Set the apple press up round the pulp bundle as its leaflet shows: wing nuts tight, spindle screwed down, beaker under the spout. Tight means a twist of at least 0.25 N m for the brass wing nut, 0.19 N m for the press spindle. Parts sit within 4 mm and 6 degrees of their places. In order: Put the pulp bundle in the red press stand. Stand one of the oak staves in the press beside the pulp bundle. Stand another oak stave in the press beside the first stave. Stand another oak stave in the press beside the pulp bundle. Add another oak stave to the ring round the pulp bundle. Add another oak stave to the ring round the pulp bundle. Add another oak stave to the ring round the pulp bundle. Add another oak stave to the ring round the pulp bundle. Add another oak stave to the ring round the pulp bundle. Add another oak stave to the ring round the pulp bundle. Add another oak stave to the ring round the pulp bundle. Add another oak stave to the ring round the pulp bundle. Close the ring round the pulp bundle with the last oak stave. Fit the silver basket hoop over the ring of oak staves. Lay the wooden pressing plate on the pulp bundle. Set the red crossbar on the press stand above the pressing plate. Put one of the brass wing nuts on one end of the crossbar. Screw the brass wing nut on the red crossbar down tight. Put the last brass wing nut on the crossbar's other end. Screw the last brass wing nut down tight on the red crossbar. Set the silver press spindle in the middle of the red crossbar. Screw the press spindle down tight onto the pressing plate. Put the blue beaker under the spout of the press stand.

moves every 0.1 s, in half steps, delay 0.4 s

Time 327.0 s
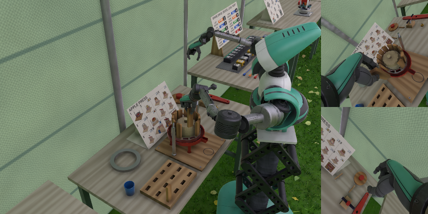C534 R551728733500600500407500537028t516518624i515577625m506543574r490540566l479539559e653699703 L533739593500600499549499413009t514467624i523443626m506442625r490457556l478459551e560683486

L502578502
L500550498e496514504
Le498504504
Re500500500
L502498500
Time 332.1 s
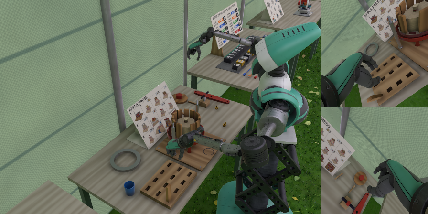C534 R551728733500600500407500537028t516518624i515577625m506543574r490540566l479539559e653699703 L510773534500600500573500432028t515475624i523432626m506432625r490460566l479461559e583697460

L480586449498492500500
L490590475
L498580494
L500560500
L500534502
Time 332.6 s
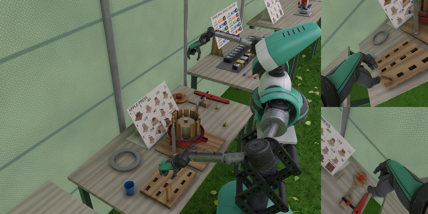C534 R552728733500600500407500537028t516518624i515577625m506543574r490540566l479539559e653699703 L500783509500600501581500441028t515475624i523432626m506432625r490460566l479461559e586699458

L500512500
L500500500
hold
hold
hold
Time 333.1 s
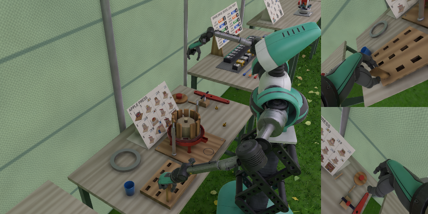C534 R551728733500600500407500537028t516518624i515577625m506543574r490540566l479539559e653699703 L499800506500600500582500442028t515475624i523432626m506432625r490460566l479461559e580704462

Lt500497500i500504500m500503500
Lt500495500i500506500m500505500
Li500506500
Lt500496500i500506500m500505500
Lt500496500i500506500m500505500
Lt500496500i500506500m500505500
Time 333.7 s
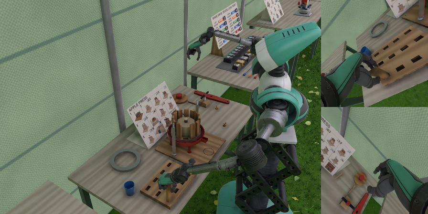C534 R551728733500600500407500537028t516518624i515577625m506543574r490540566l479539559e653699703 L499801506500600500582500442028t515475624i523432626m506432625r490460566l479461559e580704462

Lt500496500i500507500m500505500
Lt500501500i500501499m500505500
Lt501496499i500504498m500501499
Lt501489497i499505498m500502498r500500499l500500499
Lt502483495i499507498m500504497r500500497l500500497
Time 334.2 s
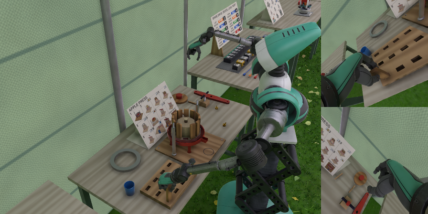C534 R551728733500600500407500537028t516518624i515577625m506543574r490540566l479539559e653699703 L499800506500600500582500442012t515468625i524441626m506440625r490460566l479461559e580704462

Lt502483494i498509497m500506497
Lt502484495m500507497r500500497
Lr500500497l501499498
L500496500l501499498
L500478500r500500497l501499498e504486496
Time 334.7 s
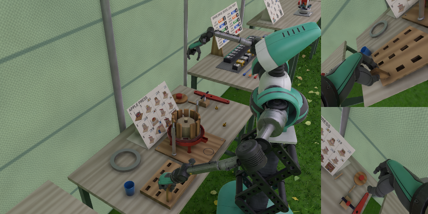C534 R551728733500600500407500537028t516518624i515577625m506543574r490540566l479539559e653699703 L499800506500600500582500442010t515467624i524443626m506442625r490460565l479461558e580704462

L500456500r500499497l500500498
L500430504
L505416512500504500500r500499497l500500498
L508406534500510500500
L516408553500518500500
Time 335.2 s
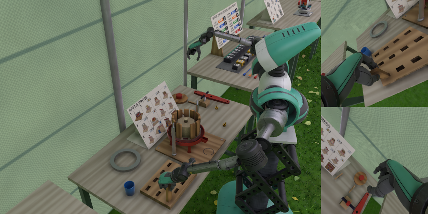C534 R551728733500600500407500537028t516518624i515577625m506543574r490540566l479539559e653699703 L499798506499600500582500442009t515467624i524443626m507442625r490460560l479460554e580703462

L521418575500524500500r500499499l500499499
L524432589500528498500
L527442598500530498500
L527446600502530498500e469480518
L529450600502530500500
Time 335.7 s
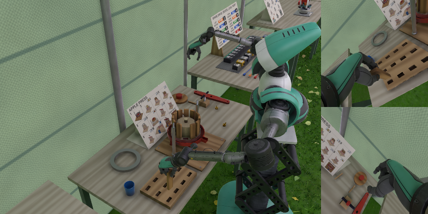C534 R551728733500600500407500537028t516518624i515577625m506543574r490540566l479539559e653699703 L500779512499600500578501438009t515467624i524443626m507442625r490459557l479460552e586699458

L529450598500532500500
L531452600500532500500
L527448600500532500500
L529450600502530498500e453476541
L527450598500530498500e453474547
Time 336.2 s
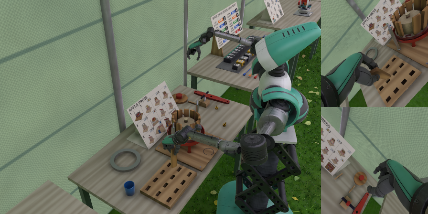C534 R551728733500600500407500537028t516518624i515577625m506543574r490540566l479539559e653699703 L508763538499600500558501419009t515467624i524443626m507442625r490458556l478459551e581695461

L529450598500530500500e453476551
L529450600500532500500e454476557
L529448600502532500500
L527450598502532500500
L529454600502530500500
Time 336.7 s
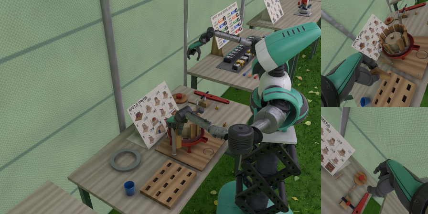C534 R551728733500600500407500537028t516518624i515577625m506543574r490540566l479539559e653699703 L515751563500600500534500406009t515467624i524443626m507442625r490458556l478459551e570690471

L529460600500530500500e461486577
L529484594500530500500e463492581
L524516581500526500500e471504568
L516556553502516500500t503484495r499499499
L506584526502508500500
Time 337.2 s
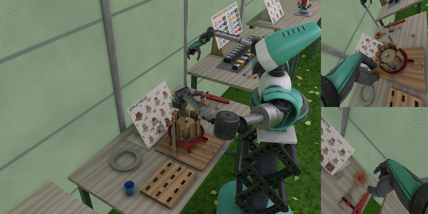C534 R551728733500600500407500537028t516518624i515577625m506543574r490540566l479539559e653699703 L522739588500600500508500400009t515467624i524443626m507442625r490458556l478459551e559685487

L502584506
L500562498
L500532498
L500512500
hold
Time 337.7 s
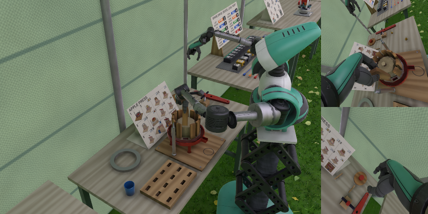C534 R551729733500600500407500537028t516518624i515577625m506543574r490540566l479539559e653699703 L526747603500600500492500400009t515467624i524443626m507442625r490457556l478459551e552688502

hold
hold
L504512502500498500500e500494502
L508526505
L508550505500498500500
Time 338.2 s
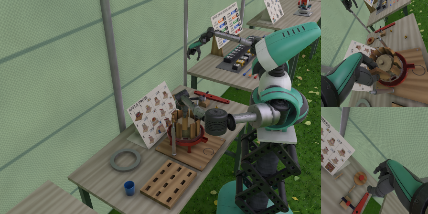C534 R551728733500600500407500537028t516518624i515577625m506543574r490540566l479539559e653699703 L526755603500600500491500400009t515467624i524443626m507442625r489457556l478459551e552692502

L504570502
L502574500
L500564498
L500544498e498516506
L500530500
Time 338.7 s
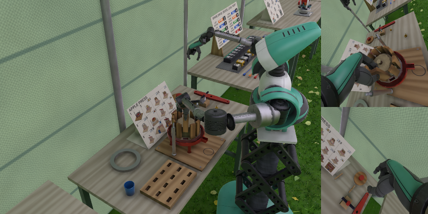C534 R551728733500600500407500537028t516518624i515577625m506543574r490540566l479539559e653699703 L528762604500600500493500400009t515467624i524443626m507442625r489457556l478459551e552693503

L502522502
L502524500
L500524498
L500522498
L500514500
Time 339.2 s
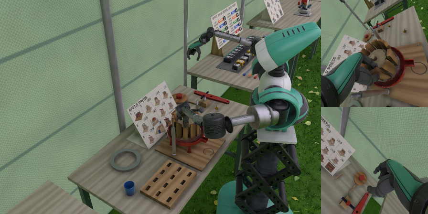C534 R551728733500600500407500537028t516518624i515577625m506543574r490540566l479539559e653699703 L527775604500600500493500400009t515467624i524443626m507442625r489457556l478459551e551700505

hold
hold
R487496485 L502504500t502488497i498507498m499505498
R472492466 L502506500t501496499i499502499m500502499
R454488445 Lt500501500i500499500m500499500
